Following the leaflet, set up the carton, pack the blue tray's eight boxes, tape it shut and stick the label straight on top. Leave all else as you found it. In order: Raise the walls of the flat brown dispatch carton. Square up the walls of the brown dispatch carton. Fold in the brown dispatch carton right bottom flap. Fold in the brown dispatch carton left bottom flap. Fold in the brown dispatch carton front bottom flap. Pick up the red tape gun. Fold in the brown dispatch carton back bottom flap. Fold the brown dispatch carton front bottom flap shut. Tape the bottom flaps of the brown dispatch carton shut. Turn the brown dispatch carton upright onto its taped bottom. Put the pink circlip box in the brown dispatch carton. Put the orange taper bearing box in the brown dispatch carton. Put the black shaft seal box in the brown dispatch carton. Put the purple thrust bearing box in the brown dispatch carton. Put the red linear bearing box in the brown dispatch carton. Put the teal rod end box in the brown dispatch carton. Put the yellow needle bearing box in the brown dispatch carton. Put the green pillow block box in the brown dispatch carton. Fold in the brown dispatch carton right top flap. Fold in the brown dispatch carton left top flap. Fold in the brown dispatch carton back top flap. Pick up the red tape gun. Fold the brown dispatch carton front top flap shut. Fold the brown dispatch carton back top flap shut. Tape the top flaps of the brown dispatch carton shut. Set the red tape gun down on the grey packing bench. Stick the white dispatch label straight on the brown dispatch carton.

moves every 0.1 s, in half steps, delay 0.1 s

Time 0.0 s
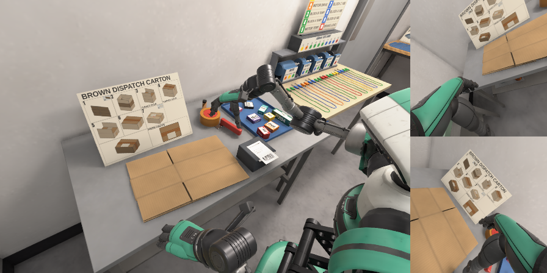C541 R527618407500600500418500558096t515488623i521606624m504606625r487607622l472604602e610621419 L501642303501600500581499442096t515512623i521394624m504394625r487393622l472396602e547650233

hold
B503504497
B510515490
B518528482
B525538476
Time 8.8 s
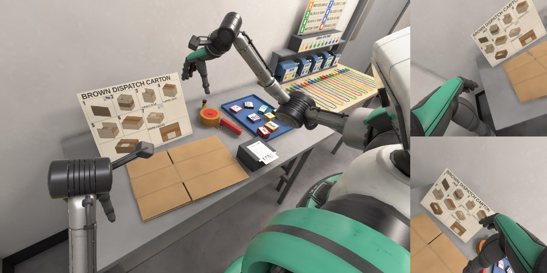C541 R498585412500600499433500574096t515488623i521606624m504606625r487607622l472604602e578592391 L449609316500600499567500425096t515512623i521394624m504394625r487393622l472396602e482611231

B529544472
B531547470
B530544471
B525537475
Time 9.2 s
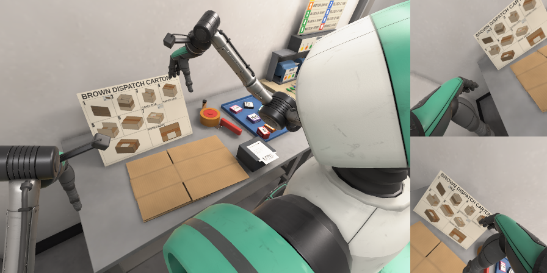C541 R483586415501600499439501579096t515488623i521606624m504606625r487607622l472604602e566592388 L428610323501600499560499420096t515512623i521394624m504394625r487393622l472396602e457611236

B517527482
B509514491
hold
hold
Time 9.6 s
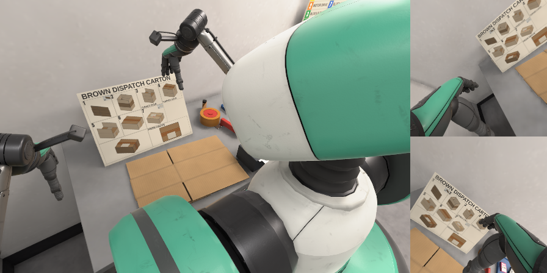C541 R478586418501600499442501582096t515488623i521606624m504606625r487607622l472604602e557592387 L418611328501600499557499418096t515512623i521394624m504394625r487393622l472396602e441611241

hold
hold
hold
Lt502499500i500499499
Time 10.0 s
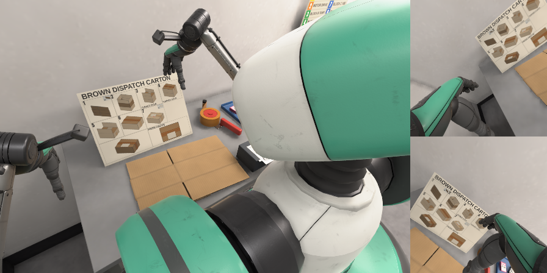C541 R479586418500600499442501582096t515488623i521606624m504606625r487607622l472604602e557592387 L419610328501600499557499418096t515512623i521394624m504394625r487393622l472396602e441611241

Lt527482502i501494497m500494499r500498500
Lt554452492i503477488m500480496r499489496l498497498
Lt556425473i504470481m500466488r497476488l495493495
Lt523413456i504474480m500467484r496472483l491486489
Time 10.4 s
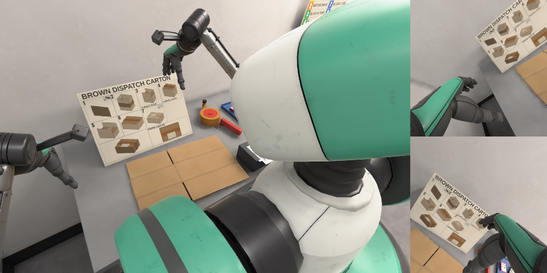C541 R479586418500600499442501582096t515488623i521606624m504606625r487607622l472604602e557592387 L419610328501600499557499418088t559482622i523379617m504379623r487386619l471395602e441611241

Lt488429459m500480486l491484486
Lt478460476m500490491r498490492l493489489
Lt483484492i501496495m501492492r499492492l497496495
Lt491495499l499500499
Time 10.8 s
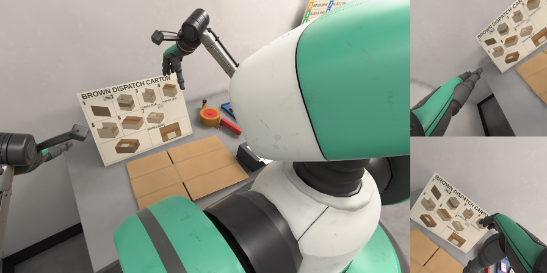C541 R479586418500600499442501582096t515488623i521606624m504606625r487607622l472604602e557592387 L419610328501600499557499418029t561399576i526359600m504351606r483360603l461380589e441611241

R514516499501490502500t500504501i500496501m500496500r500496500l500497502 L500512503498510501500t496498499m500497497
R546558497501468504500t500510501i500490501m500490500r500490500l500493504 L500540513496532501500i500499499l499497496
R574596497501448507500t500511501i500488501m500488500r500488500l500491504 L502566522493552501500
R590610498502440509500t500506500i500495500m500495500r500495500l500495502 L503576526491560502500
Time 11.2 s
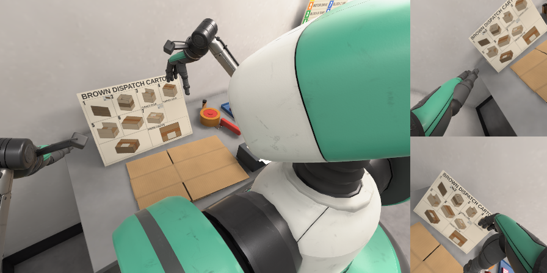C541 R485594418498600500431499572088t515495624i521598626m504599625r488599622l472599605e563597387 L419616330500600497544497410030t555396574i527357597m504346602r483356598l461382591e442612240

R593610498500438510500t500505500i500496500m500495500r500495500l500498501 L501576524491560502500
R590612495500436510500t500508501i500496500m500498500l500498501 L500576523491560502500l499496495
R588612495502436509500t500502500i500500499m500499500r500499500 L500576523491562502500
R587612498502438509500i500500499m500499500r500499500 L501578524491562502500
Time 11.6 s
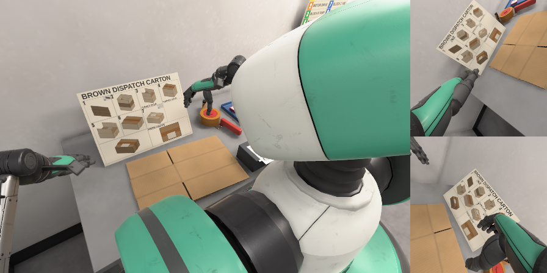C541 R503617417491600499407492535073t515504625i521591626m504593625r488593622l472594607e591614381 L419632334497599491501491400030t555396574i527357597m504346602r483355598l461380589e442612241

R588610499500438510500i500501500 L501578524491562502500
R588612499500438510500e565518456 L501576524493560501500
R588612499502438509500m500499500 L501576524493560501500
R588612499502438509500 L501578524491562502500
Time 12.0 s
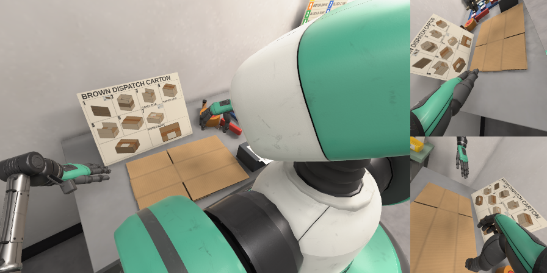C541 R521640416485599496402485491076t515502624i521592625m504593625r488592622l472593608e610620371 L419648339491599487459485410030t555396574i527357597m504346602r483355598l460379588e440613249

R580600498501444507500 L500570520491556502500
R560576499499458506500 L501550514494542502500
R537546499500472503500 L500530510498526501500
R517520499 L501512504500512500500
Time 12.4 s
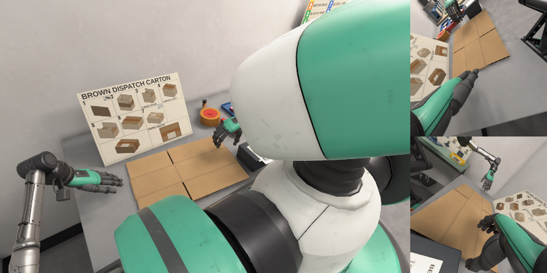C541 R536658416481598490412479458075t515502624i521592625m504592625r488592622l472593608e614620368 L419661343486598486430480432030t555396574i527357597m504346602r483355598l460379588e440615260

R504504499
hold
L500500500
R501508502 L500510500
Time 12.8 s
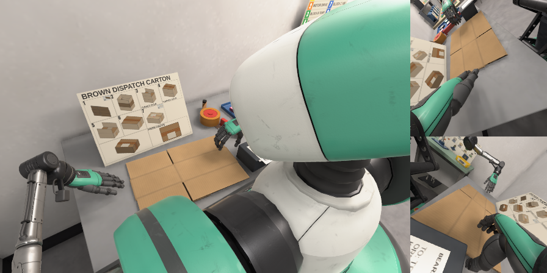C541 R537660416482598490413479455075t515502624i521592625m504592625r488592622l472593608e614620368 L419662343485598486428480434030t555396574i527357597m504346602r483355598l460379588e440615262

R502532506 L502536503
R501548507500498500500 L504550505
R498540504 L505542503
R493522498 L507524505
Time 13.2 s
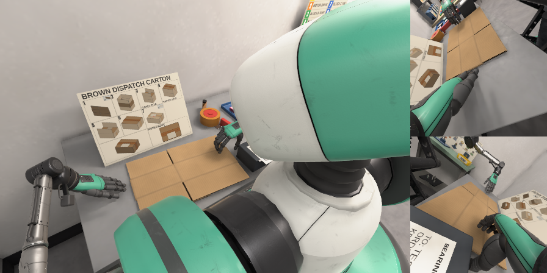C541 R537667417482598490414479454075t515502624i521592625m504592625r488592622l472593608e612621368 L419669344485598486428480434030t555396574i527357597m504346602r483355598l460379588e441616263

R491508495 L515510506
R489502493 L520500510
R489502493 L521500511
R491502495t500503500 L516500510
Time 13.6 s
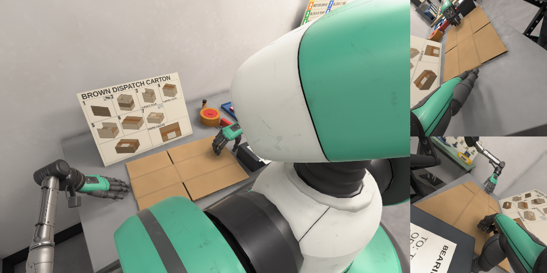C541 R535668416482598490414480454077t515500624i521592625m504592625r488592622l472593608e611622368 L423671345485598486428480433030t555396574i527357597m504346602r483355598l460379588e442618263

hold
R498502497
Rt500503501 Lm501499499
hold
R499502498 Lm501499498
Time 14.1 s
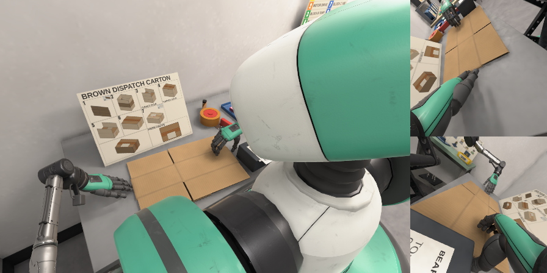C541 R534668415482598490414480454076t515501624i521592625m504592625r488592622l472593608e611622368 L424671346485598486428480433030t555396574i527357597m504346602r483355598l460379588e443618264

R495502497 Lm501499498
R491502495
R488502491 Lm501500500
R488502491
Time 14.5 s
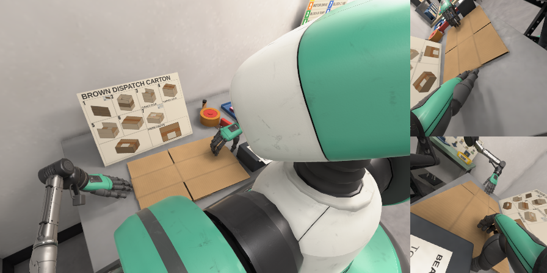C541 R533668415483598490414480454076t515501625i521592625m504592625r488592622l472593608e610622368 L424672346485598486428480433030t555396574i527357597m505346601r483355598l460379588e443618264

R489502493
R487502493 Lm499500500
R487502493t500505500
R487502493
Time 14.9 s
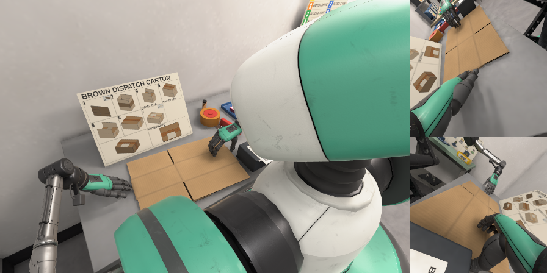C541 R531668414483598490414480454080t515498624i521592625m504592625r488592622l472593608e609623368 L424671346485598486428480433029t555396574i527357597m504347603r483355598l460379588e443618264

R487502493t500509500
R485502491t500511501
R485502491t500512501 L503502500m501498498
R501500502498500501500t500513501 L500500500500500500500m502497497
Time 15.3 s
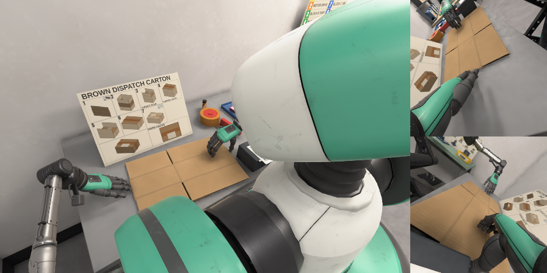C541 R529668413483598491413481454081t515496624i521592625m504592625r488592622l472593608e609623368 L424671346486598487428480433028t555396574i527357597m503350605r483355598l460379588e443618263

R505500503t500514501 Lm503496496
Rt500514501 L501502502m503495494
Rt500512500 Lm503495494
Lm502494493
hold
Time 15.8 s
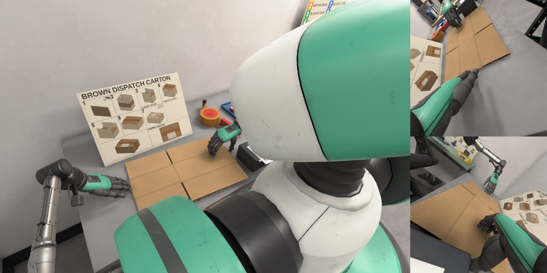C541 R530668413483598490413481454076t515501624i521592625m504592625r488592622l472593608e609623368 L423671346486598487429481433028t555396574i527357597m504349605r483355598l460379588e443618263

R495494497501500504500 Lm503494493
R495478494499500506500t501511501 Lm503493492
R492462493499500506500
R488456491 Lm503493491
R487456490t501513501 Lm503493490
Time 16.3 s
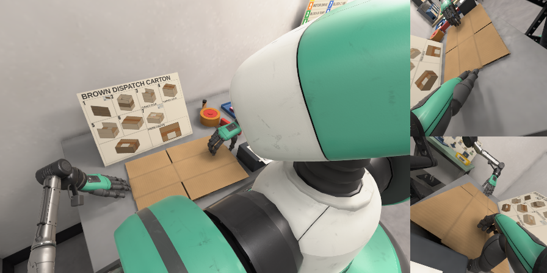C541 R530664413481598491414479454077t515500624i521592625m504592625r488592622l472593608e610623368 L423671346486598487429480432029t555396574i527357597m504349605r483355598l460379588e443618263

R485454491 Lm503492489
R484454490t500516501
R481456489 Lm503491487
R481464489t500519501
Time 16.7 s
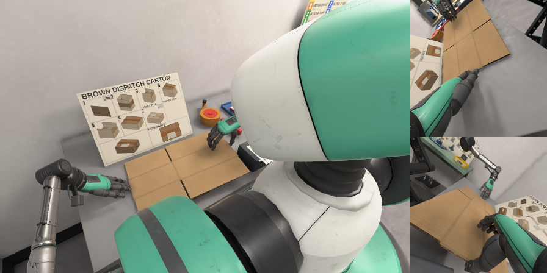C541 R528656412481598491414479454080t515497624i521592625m504592625r488592622l472593608e611622369 L423671346485598487429480432028t555396574i527357597m504350606r483355598l460379588e443618263

R485480491t501521501 Lm503490486
Rt501522501 Lm503490485
Rt501523501 Lm503490484
Rt501523501 Lm503490484
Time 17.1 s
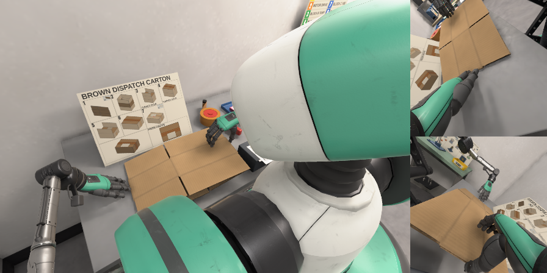C541 R527651411481598491414479454080t515497624i521592625m504592625r488592622l472593608e611621370 L423671346485598487429480432028t555396574i527357597m504350606r483355598l460379588e443618263

Rt501521500 Lm503490484l500501500
R491492495 Lm503490483
R480468488
R467448480498500504500 Lm504490483l499496495
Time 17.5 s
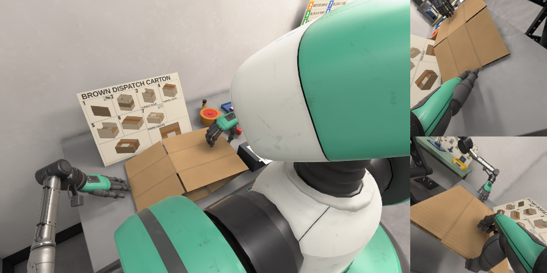C541 R527650411481598491414479454076t515501624i521592625m504592625r488592622l472593608e610621370 L423671346485598487429480432029t555396574i527357597m504349605r483355598l461381590e443618263

R457440475t500520500 Lm504488482
R451444473 Lm504489485
R445452469t501520500 Lm504486480
R441458467 Lm504489486
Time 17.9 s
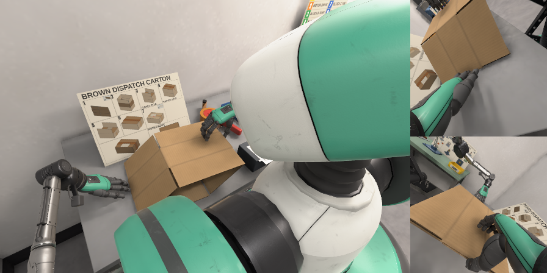C541 R520638407481598491414479454075t514502624i521592625m504592625r488592622l472593608e607620373 L423671346485598486430480432028t555396574i527357597m504350601r483355598l460380588e443618263

R440466466497500502500t501515500 Lm504489487
R439474464497500502500t501512500 Lm504489488
R436482464t501510500i500499500m500496501
R435488462t501508500m500495501 Lm504486482
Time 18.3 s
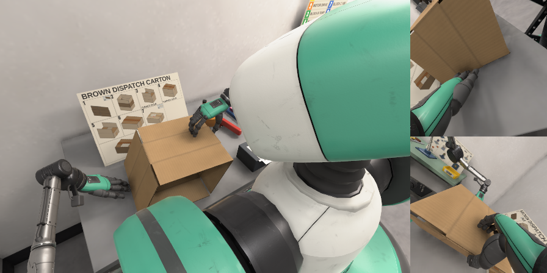C541 R508630401479597490414476455070t515509625i521593625m504595625r488592622l472593608e600620375 L423671346485598486430479432029t555396574i527357597m504348601r483355598l460379588e443618263

R435494462t501506500i500498500m500494501 Lm504490488
R432500462t501505500m500492501
R432506462502500496500t501504500m501491501
R433508464502500493500t501502500m501490500 Lm502495493
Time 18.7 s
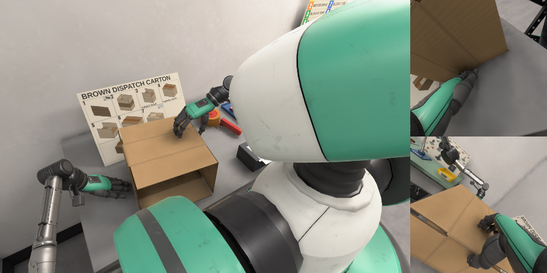C541 R494626394478597489414476454070t515509625i521592625m504596625r488592622l472593608e590620376 L423672346485598485429479433031t555396574i527357597m506343597r483355598l460379588e443618263

R433506464506500488500t501500500 Lm501497496
R434506465509502485500t500498500m500495500 L489488493m500499498
R445508469509502485500t500497500m500498500 L453456473m499499499
R455510475507500487500t500497500m500501500 L421424458m499500501
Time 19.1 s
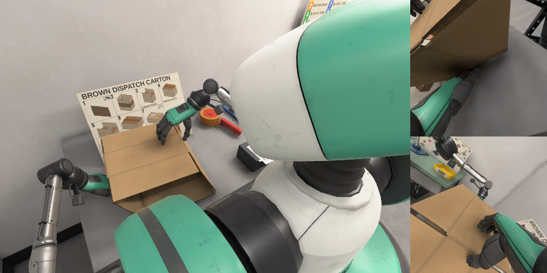C541 R481628387486599493413485454066t516508625i521591625m505587625r488592622l472593608e578618377 L423671346485598486428480433033t555396574i527357597m507340593r483355598l460379588e443618263

R460512478507500489500t500497500m500504500 L412402452m499502503
R461516480507500489500t500497500m499506500 L417396453m498505507
R464518480505500491500t499497499m499505500 L420392456m498506508
R464518480505500493500m499504500 L421394458
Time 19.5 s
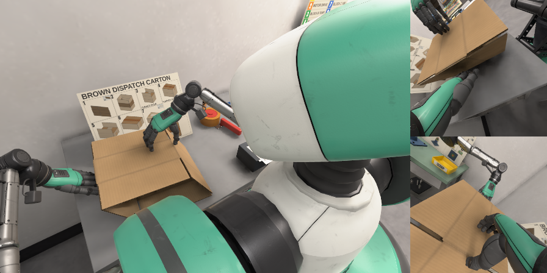C541 R472631382495600498412495453071t516504625i521591625m504589625r488592622l472593608e569615377 L406652337485598487428481433032t555396574i527357597m506342596r483355598l460379588e436609260

R465520482m500503500e478490497 L419400455
R470520485t500499500e488488504 L412408450
R484512492e497492505 L402416447
L410434451
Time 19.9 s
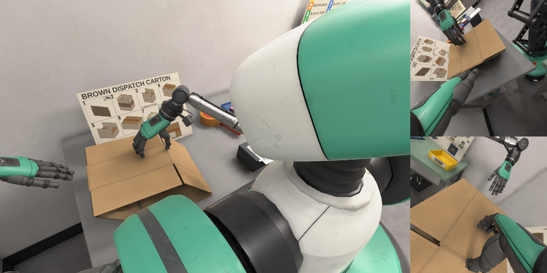C541 R465635378499600500412499453075t515502624i521591625m504593625r488592622l472593608e563613377 L389631328486598487428481433030t555396574i527357597m504346601r483355598l460379588e430598262

R500500500 L447464471
hold
hold
Rm500500501 L501500502
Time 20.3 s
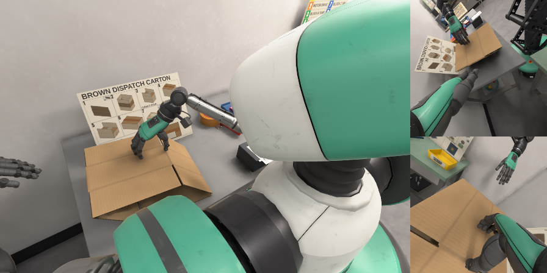C541 R464636378498600500412499453076t515502624i521591625m504593625r488592622l472593608e563613377 L376622321486598487428481433030t555396574i527357597m504346601r483355598l460379588e427589266

Rm500499501
R498504497
R493508495m501499500
R491508495m501499500
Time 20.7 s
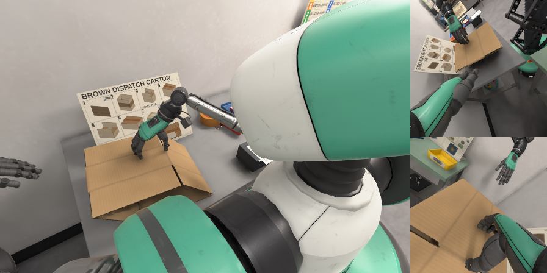C541 R464636378498600500412498453076t515502624i521591625m504593626r488592622l472593608e563613377 L376622321485598487429480433030t555396574i527357597m504346601r483355598l460379588e427590266

R492508496
R493510495
R492512493
R491514495 L500500500
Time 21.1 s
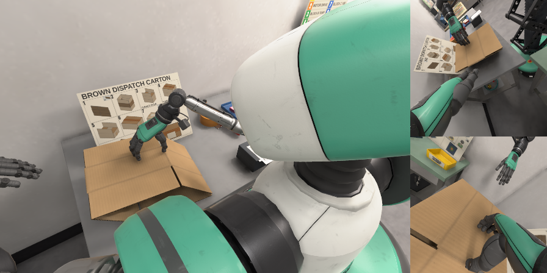C541 R462637377498600500412498453074t515501624i521591625m505589625r488592622l472593608e562613376 L376622321485598487429480433030t555396574i527357597m504346601r483355598l460379588e427590266

R491516495i500501500m500505501
R491520495t500502501m500506501
R491522495t500503501m499508501
R498502501500500500500t500504501m499508501
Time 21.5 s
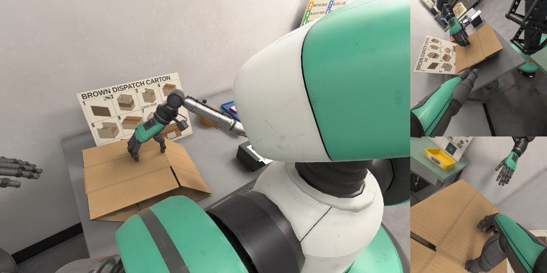C541 R461637376497600500412497453075t515499624i521591625m505587625r488592622l472593608e560613376 L377622321485598487429480433030t555396574i527357597m504346601r483355598l460379588e427590266

R500502503t501506500m499509501
hold
Rt500506500m500499500
Rm500497500
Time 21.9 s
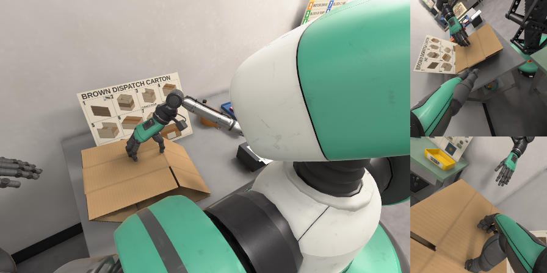C541 R460637376497600500412497453079t515500624i521592625m504596625r488592622l472593608e560613376 L376622321485598487429480433030t555396574i527357597m504346601r483355598l460379588e427590266

Rm500496500
Rm501495500
R523492513500500497500t500504501
R556478530499500496500m501496500
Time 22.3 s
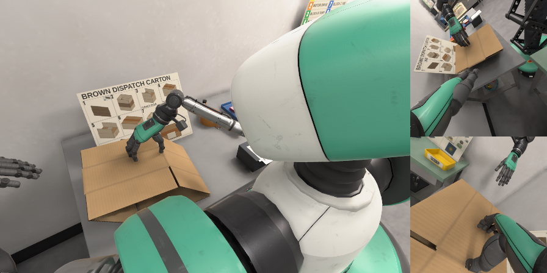C541 R460637376497600500412497453077t515502624i521592625m504594625r488592622l472593608e560613376 L376622321485598487429480433030t555396574i527357597m504346601r483355598l460379588e427590266

R575468540497500500500m500499500
R571468536493500508500t500498500
R563474532490500513500t500497499
R560478531490500516500m500501500
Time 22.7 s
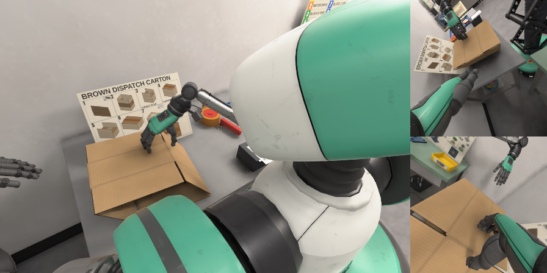C541 R473631383495600498412495454072t515505625i521592625m504591625r488592622l472593608e571614379 L376622321485598487429480433030t555396574i527357597m504346601r483355598l460379588e427590266

R558462531t500498500
R556434530500500500500
R555412531502500493500
R555406531504500492500
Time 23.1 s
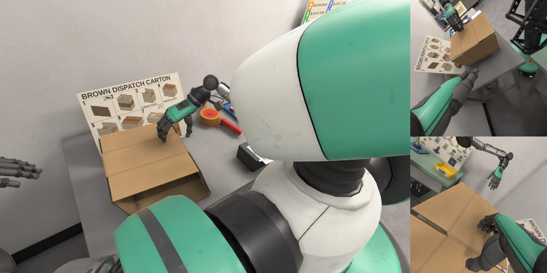C541 R485623389488599494412487454075t515502624i521592625m504592625r488592622l472593608e581614381 L376622321485598487429480433030t555396574i527357597m504346601r483355598l460379588e427590266

R540426522502500493500
R520464510
hold
hold
